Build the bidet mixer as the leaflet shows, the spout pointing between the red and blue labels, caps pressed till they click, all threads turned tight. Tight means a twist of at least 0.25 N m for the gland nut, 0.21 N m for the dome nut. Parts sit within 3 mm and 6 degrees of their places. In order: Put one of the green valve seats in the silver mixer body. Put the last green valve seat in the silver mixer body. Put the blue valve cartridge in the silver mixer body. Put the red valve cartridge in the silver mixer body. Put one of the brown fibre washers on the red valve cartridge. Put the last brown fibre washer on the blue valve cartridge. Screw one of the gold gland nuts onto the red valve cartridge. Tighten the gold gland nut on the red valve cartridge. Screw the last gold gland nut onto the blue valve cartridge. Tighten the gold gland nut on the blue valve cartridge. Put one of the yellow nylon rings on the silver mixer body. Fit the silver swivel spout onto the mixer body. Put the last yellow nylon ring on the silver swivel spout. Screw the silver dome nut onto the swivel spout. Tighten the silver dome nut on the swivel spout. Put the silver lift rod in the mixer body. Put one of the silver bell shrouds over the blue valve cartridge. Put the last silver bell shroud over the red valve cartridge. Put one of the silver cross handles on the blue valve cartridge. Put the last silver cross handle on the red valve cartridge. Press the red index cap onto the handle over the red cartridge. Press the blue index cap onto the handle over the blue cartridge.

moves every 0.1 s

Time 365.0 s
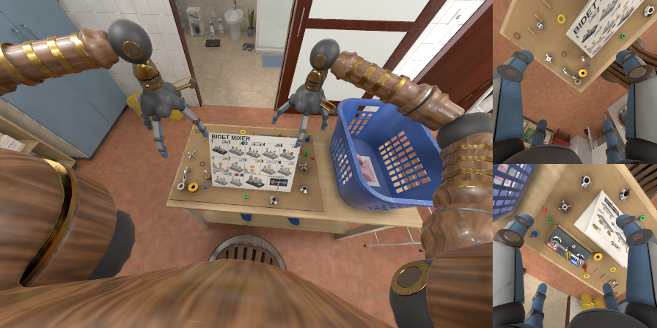C559 R560632383500600500401500517195t500390679i609500679m500609679r391500679e639575316 L437613358500600500599500483196t500610679i610500679m500390679r390500679e346546307 E509559

R501499499 L501499499i499500500r501500500
R502495495500502500500t500506500i494500500m500494500r506500500 L496495496500499500500t500494500i494500500m500506500r506500500
R504489490500506500500t500512500i489500500m500489500r511500500 L488489492500497500500t500488500i488500500m500512500r512500500
R507478481500511500500t500511500i489500500m500489500r511500500e510479493 L476480487500494500500t500489500i488500500m500512500r512500500
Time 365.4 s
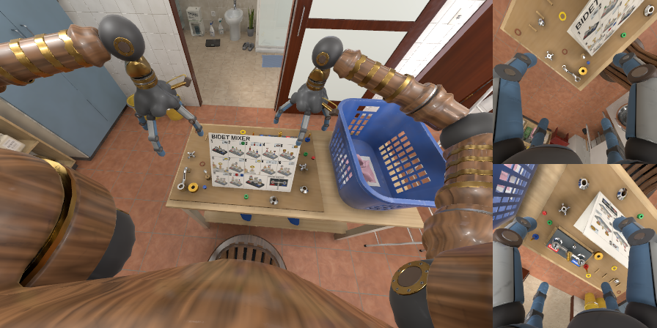C559 R561630381500600500402500521187t500397679i603500679m500603679r397500679e640574314 L434611356500600500599500485187t500604679i603500679m500397679r397500679e344545303 E509559

R510467473500516500500t500509500i489500500m500489500r511500500e517466487 L464471482500491500500t500491500i489500500m500511500r511500500
R513460467500519500500t500506500i489500500m500489500r511500500e519469483 L457465478500489500500t500494500i489500500m500511500r511500500
R514457464500521501500t500505500i489500500m500489500r511500500e519477481 L454463477500488500500t500495500i489500500m500511500r511500500
R514457465499522501500t500505500i489500500m500489500r511500500 L454463478500488501500t500495500i489500500m500511500r511500500
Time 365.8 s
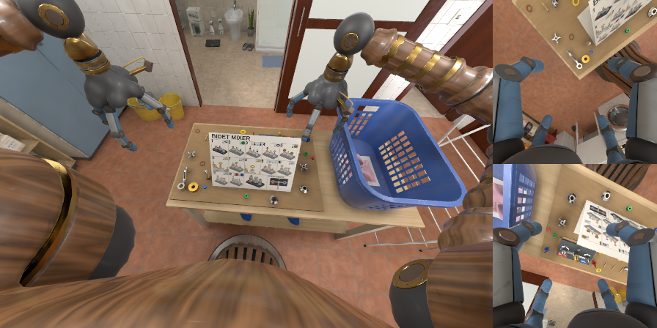C559 R566611367500600501414499552160t500408679i588500679m500588679r412500679e649562307 L413595347501600501600499503161t500592679i587500679m500413679r413500679e337541281 E509559

R514459468499521500500t500507500i489500500m500489500r511500500 L456465479499488501500t500493500i489500500m500511500r511500500
R511468474499517500500t500508500i489500500m500489500r511500500e511472483 L464472483499490501500t500492500i489500500m500511500r511500500
R508477482499512500500t500508500i489500500m500489500r511500500e508464484 L475479489499493501500t500491500i489500500m500511500r511500500
R505487490499506500500t500508500i489500500m500489500r511500500e504475490 L486488494t500491500i488500500m500511500r512500500
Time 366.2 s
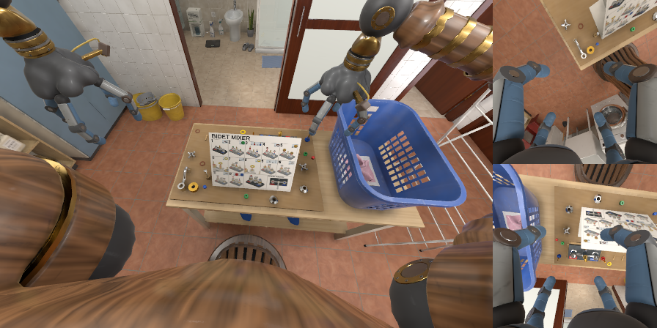C559 R570598357501600501429500570138t500417679i575500679m500575679r425500679e654549299 L399583341500600500599499517138t500583679i574500679m500425679r426500679e335536263 E509559

R502495496t500509500i489500500m500489500r511500500e501491497 L495495497t500491500i488500500m500512500r512500500
Rt500509500i488500500m500488500r512500500e499498501 Lt500491500i488500500m500512500r512500500
Rt500509500i488500500m500488500r512500500 L502499499500499500500t500491500i488500500m500512500r512500500
Rt500509500i488500500m500488500r512500500 Lt500490500i488500500m500512500r512500500
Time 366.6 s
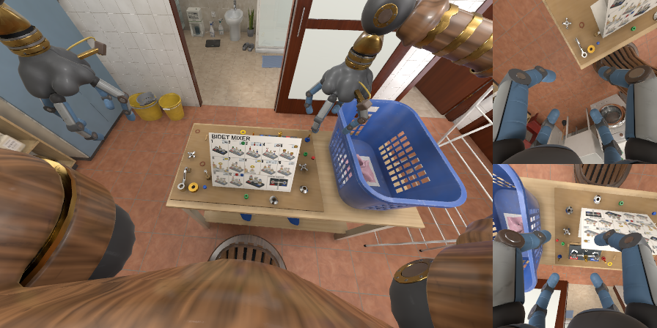C559 R570598356500600500429500570113t500428679i561500679m500561679r439500679e654546297 L398583341500600500598500517112t500571679i560500679m500439679r440500679e335536261 E509559

Rt500511500i487500500m500487500r513500500 Lt500488500i488500500m500512500r512500500
Rt500512500i487500500m500487500r513500500 Lt500488500i487500500m500513500r513500500
R502499498t500512500i487500500m500487500r513500500 Lt500488500i487500500m500513500r513500500
R502499498t500513500i487500500m500487500r513500500 L501499498t500487500i489500500m500512500r511500500
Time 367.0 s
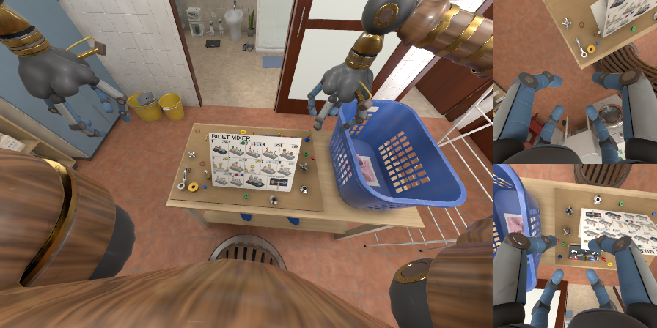C559 R570598356500600500429500570084t500443679i546500679m500546679r454500679e655546297 L398583341500600500598500517083t500556679i545500679m500454679r455500679e335536261 E509559

R502499497t500513499i487500499m500487499r513500499 Lt500487500i494500500m500506500r506500500
Rt500513499i487500499m500487499r513500499 Lt500487500i496500500m500504500r504500500
Rt500513500i488500500m500488500r512500500 Lt500496499i493500498m500507498r507500498
Rt500512500i495500500m500495500r505500500 Lt500487495i478500491m500522491r522500491
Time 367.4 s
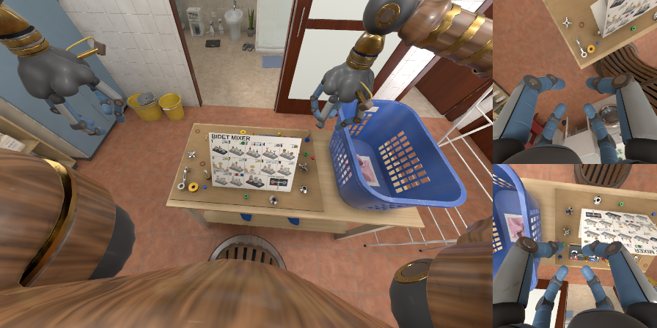C559 R571598356500600500429500570056t500457679i533500679m500533679r467500679e655546297 L398583341500600500598500517064t500543679i540500679m500460679r460500679e335536261 E509559

Rt500512500i496500500m500496500r504500500 L501499498t500496500i501500500m500500499r499500500
Rt500503499i494500498m500494498r506500498 Lt500490497i491500496m500509496r509500496
Rt500513493i476500488m500476488r524500488 Lt500503502i512500504m500488504r488500504 B499501499
Rt500504500i499500500m500499500r501500500 Lm500492503 B497504496
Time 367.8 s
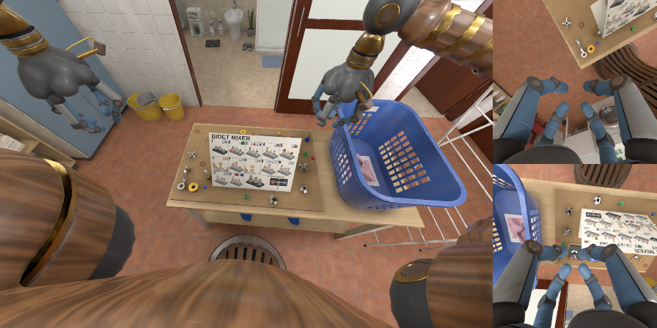C559 R570598356500600500429500570027t500472675i518500674m500518674r482500674e655546297 L398583340500600500598500517051t500537677i533500676m500467676r467500676e335536260 E509559

Rt500501502 B495508493
Rt500497504i512500506m500512506r488500506 L500499498 B492513489
Rt500504498i495500498m500495498r505500498 B489517485
Rt500501500i502500501m500502501r498500501 B486521482
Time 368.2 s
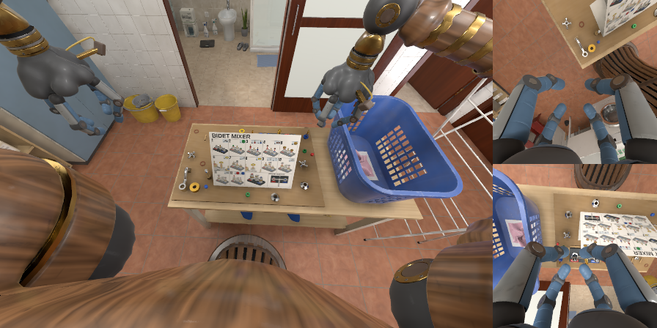C559 R570598355500600500429500570035t500471678i526500678m500526678r474500678e654546296 L398583340500600500598500517060t500540678i540500678m500461679r460500678e334536260 E509559

B484524479
Ri506500502 B482528475
Rm500503501r497500501 B480532471
B477535469
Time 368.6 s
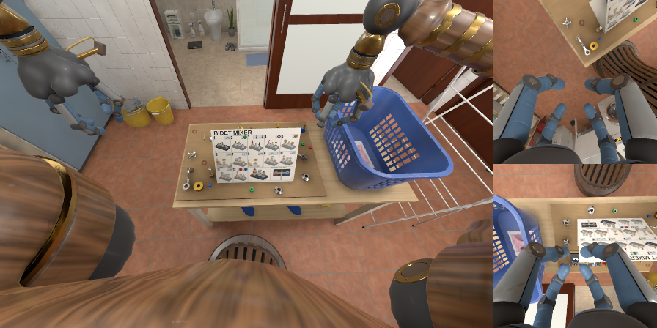C559 R570598356500600500429500570037t500471679i529500679m500528679r472500679e655546300 L398583340500600500598500517060t500540678i540500678m500460679r460500678e336536259 E509559

R499499499 B475538466
B474542463
B472545460
B470548458
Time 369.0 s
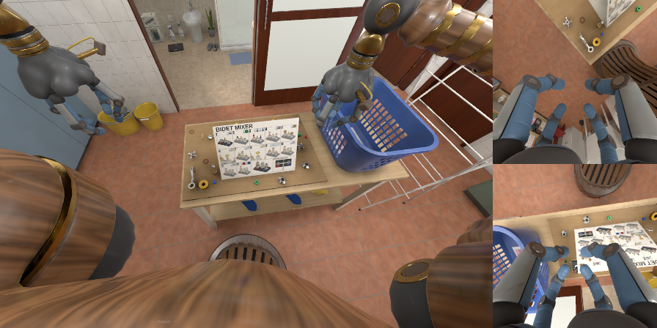C559 R570598356500600500429500570038t500471679i529500679m500528679r472500679e656546301 L398583340500600500598500517060t500540678i540500678m500460679r460500678e337536259 E509559

B469550456
B468553454
B466555452
B465557450
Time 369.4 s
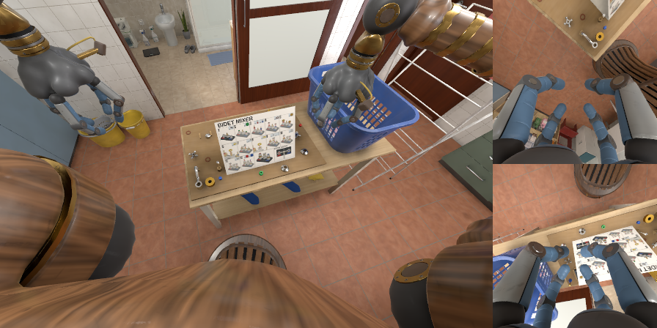C559 R570598356500600500429500570038t500471679i529500679m500528679r472500679e656546302 L398583341500600500598500517060t500540678i540500678m500460679r460500678e337536259 E509559

B464558448
B464559448
B463560447
B463562446
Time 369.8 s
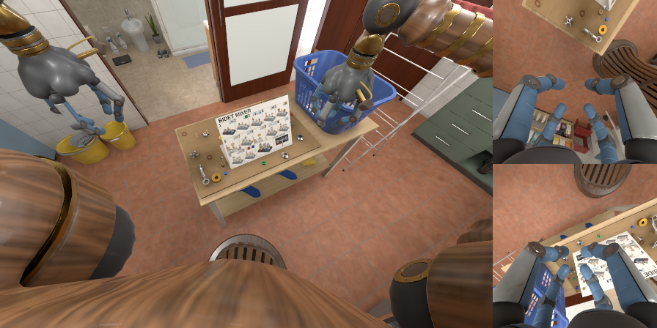C559 R570598356500600500429500570038t500471679i529500679m500528679r472500679e657546302 L398583341500600500598500517060t500540678i540500678m500460679r460500678e337536259 E509559

B462562445
B462562446
B462562446
B463562446
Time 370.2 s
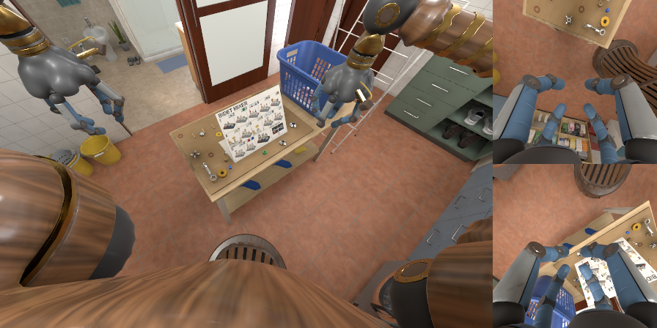C559 R570598356500600500429500570038t500471679i529500679m500528679r472500679e657546302 L398583341500600500598500517060t500540678i540500678m500460679r460500678e338536259 E509559

B463561446
B463559448
B464558449
B465557450
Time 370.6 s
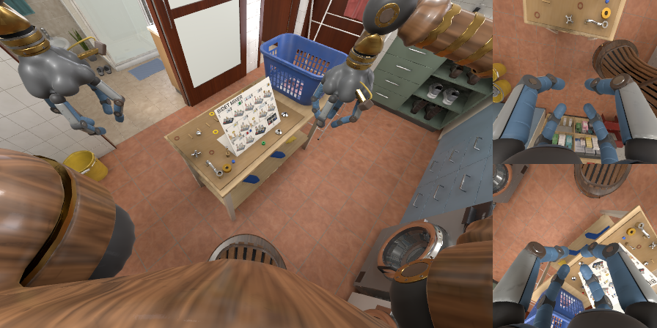C559 R570598356500600500429500570038t500471679i529500679m500528679r472500679e657546302 L398583341500600500598500517060t500540678i540500678m500460679r460500678e337536260 E509559

B466556451
B467553453
B469551455
B470548458
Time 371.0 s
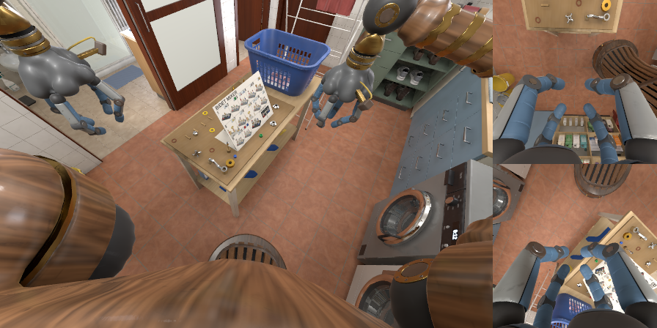C559 R571598356500600500429500570038t500471679i529500679m500528679r472500679e657546301 L398583341500600500598500517060t500540678i540500678m500460679r460500678e337536260 E509559

B472545460
B473542462
B475540465
B477536468
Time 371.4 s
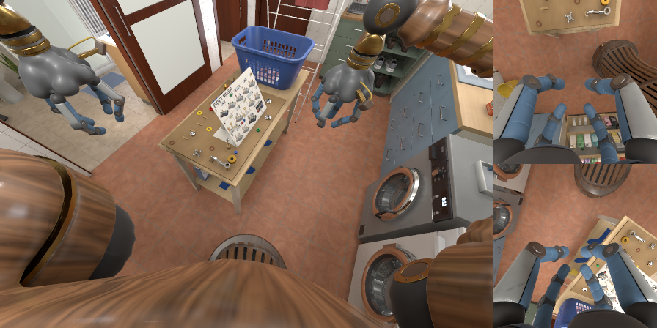C559 R571598356500600500429500570038t500471679i529500679m500528679r472500679e655546297 L398583341500600500598500517060t500540678i540500678m500460679r460500678e335536261 E509559

B479532471
B481529474
B484526478
B486521481
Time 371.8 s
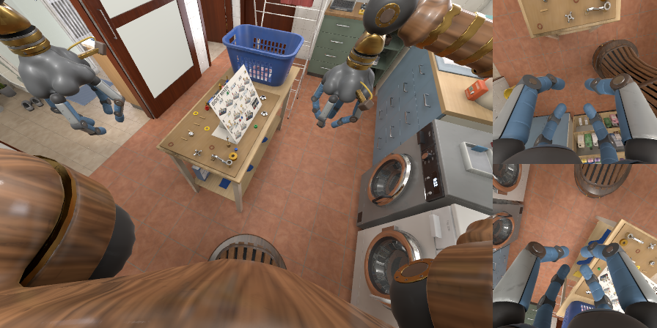C559 R571598356500600500429500570038t500471679i529500679m500528679r472500679e655546297 L398583341500600500598500517060t500540678i540500678m500460679r460500678e335536261 E509559

B489517484
B491513488
B494509492
B497505495
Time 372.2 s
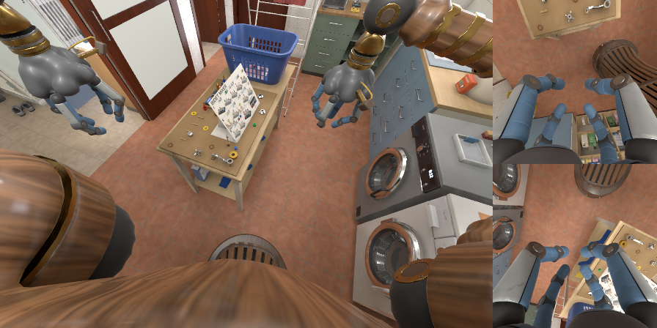C559 R571598356500600500429500570038t500471679i529500679m500528679r472500679e656546297 L399583341500600500598500517060t500540678i540500678m500460679r460500678e336536261 E509559

hold
B500503499
B500506499
B499509497
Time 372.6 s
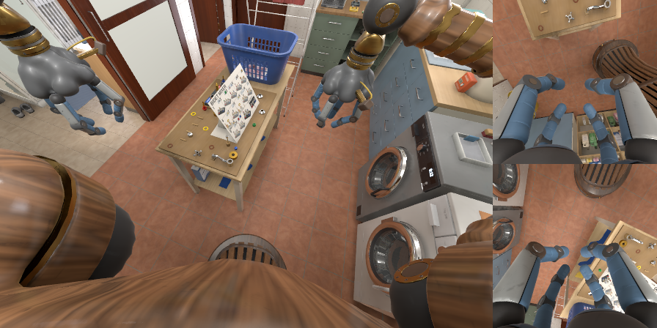C559 R570598356500600500429500570038t500471679i529500679m500528679r471500679e654546297 L398583341500600500598500517060t500540678i540500678m500460679r460500678e334536260 E509559

B499512496
B499516495
B499519493
B499522492
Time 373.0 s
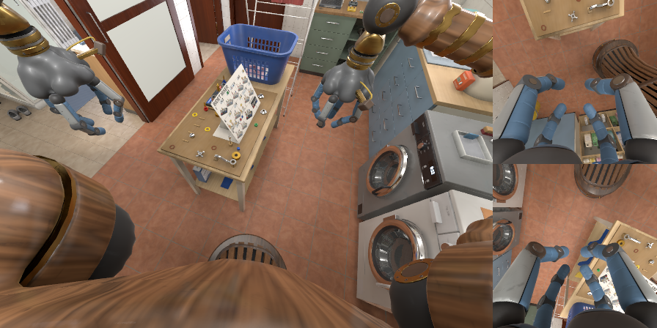C559 R570598356500600500429500570038t500471679i529500679m500528679r471500679e656546298 L398583341500600500598500517060t500540678i540500678m500460679r460500678e336536260 E509559

B500525491
B500528491
B499531489
B499534488
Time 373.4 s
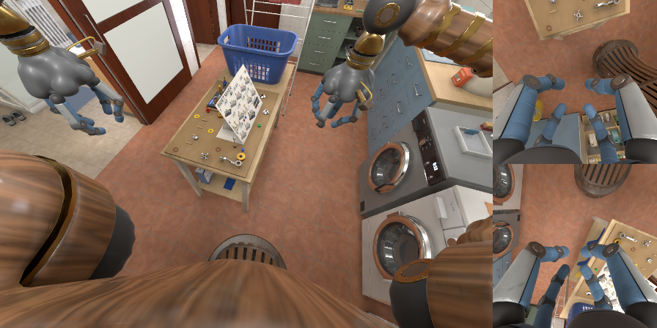C559 R570598356500600500429500570038t500471679i529500679m500528679r471500679e656546297 L398583340500600500598500517060t500540678i540500678m500460679r460500678e336536259 E509559

B499537487
B499539487
B499542486
B499544485
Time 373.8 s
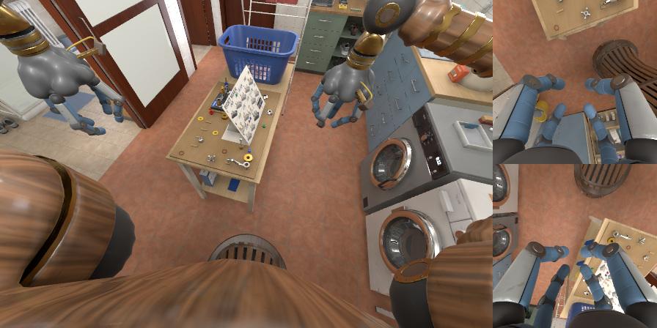C559 R570598356500600500429500570038t500471679i529500679m500528679r471500679e656546298 L398583341500600500598500517060t500540678i540500678m500460679r460500678e337536260 E509559

B499547483
B499549483
B499551482
B499553482
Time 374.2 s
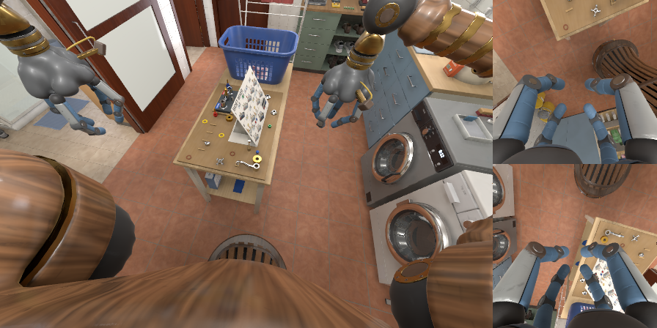C559 R570598356500600500429500570038t500471679i529500679m500528679r471500679e657546298 L398583341500600500598500517060t500540678i540500678m500460679r460500678e337536259 E509559

B499555481
B499557480
B499558480
B499559480
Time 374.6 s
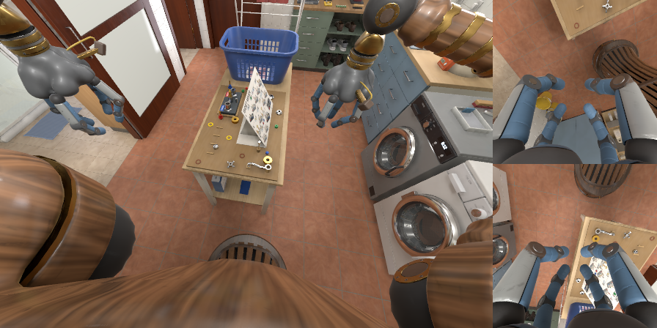C559 R570598356500600500429500570038t500471679i529500679m500528679r471500679e657546298 L398583341500600500598500517060t500540678i540500678m500460679r460500678e338536259 E509559

B499561479
B499562478
B499563478
B499564478
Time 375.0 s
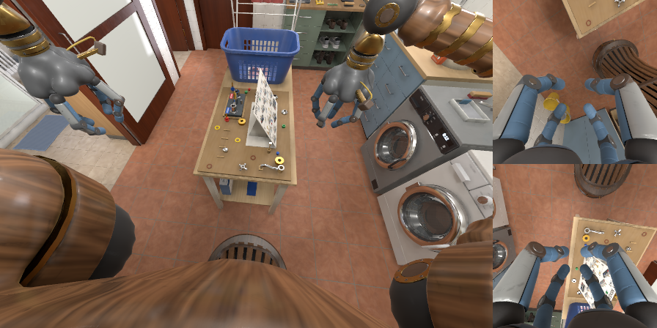C559 R570598356500600500429500570038t500471679i529500679m500528679r471500679e658546298 L398583341500600500598500517060t500540678i540500678m500460679r460500678e338536259 E509559

B499565478
B499565477
B499565477
B499565477
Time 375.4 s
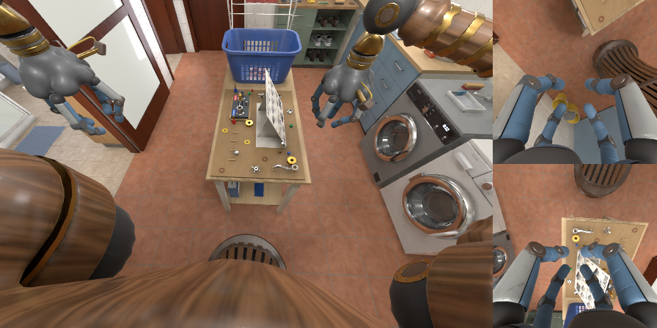C559 R571598356500600500429500570038t500471679i529500679m500528679r471500679e658546298 L398583341500600500598500517060t500540678i540500678m500460679r460500678e338536259 E509559

B499565478
B499565477
B499565477
B499565478
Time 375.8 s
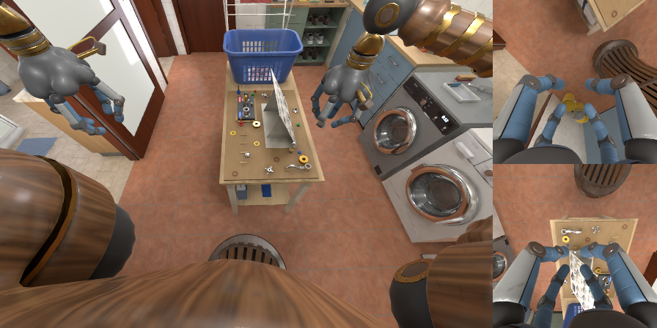C559 R570598356500600500429500570038t500471679i529500679m500528679r471500679e655546297 L398583341500600500598500517060t500540678i540500678m500460679r460500678e335536261 E509559

B498564478
B499563478
B499562479
B499560479
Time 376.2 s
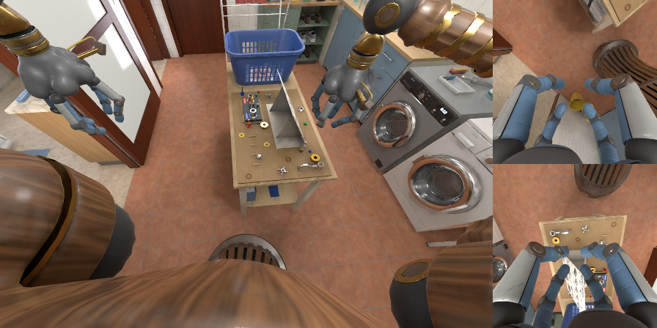C559 R571598356500600500429500570038t500471679i529500679m500528679r471500679e658546298 L398583341500600500598500517060t500540678i540500678m500460679r460500678e338536259 E509559

B499559479
B499558480
B499556481
B499554481
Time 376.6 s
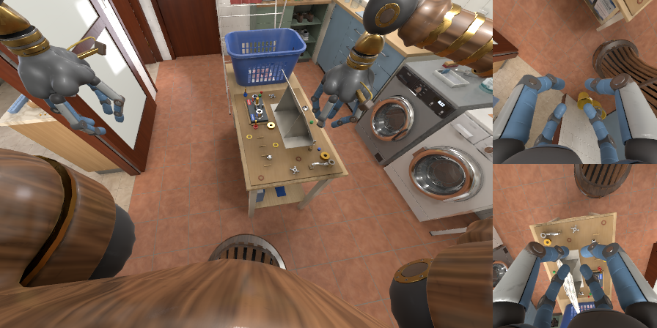C559 R571598356500600500429500570038t500471679i529500679m500528679r471500679e658546298 L398583341500600500598500517060t500540678i540500678m500460679r460500678e338536259 E509559

B499553482
B499551482
B499548483
B499546484
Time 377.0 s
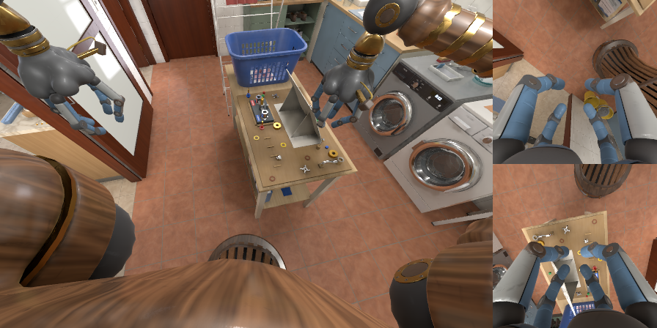C559 R571598356500600500429500570038t500471679i529500679m500528679r471500679e657546297 L398583341500600500598500517060t500540678i540500678m500460679r460500678e338536260 E509559

B499544485
B499541486
B499538487
B499536487
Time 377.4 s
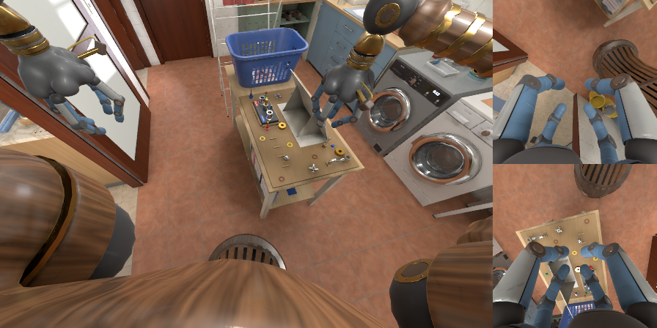C559 R571598356500600500429500570038t500471679i529500679m500528679r471500679e657546297 L398583341500600500598500517060t500540678i540500678m500460679r460500678e337536260 E509559

B499533488
B499530490
B499527491
B499524491
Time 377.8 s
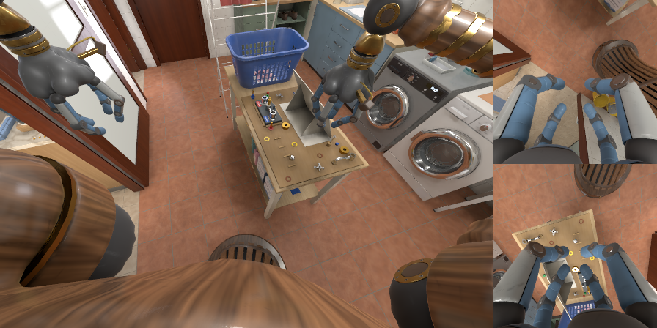C559 R571598356500600500429500570038t500471679i529500679m500528679r471500679e656546297 L398583340500600500598500517060t500540678i540500678m500460679r460500678e336536260 E509559

B499521493
B500518494
B500515495
B500511496
